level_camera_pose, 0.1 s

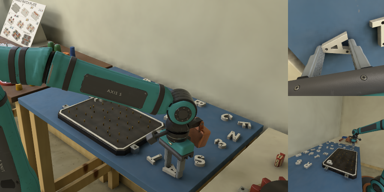R 118 636 771, 0 100 0, -56 0 83, 47. Camera 652, 2 44 90, 100 -4 0
R530659443500600500444500583047

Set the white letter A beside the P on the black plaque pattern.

R529652444500600500442501581037
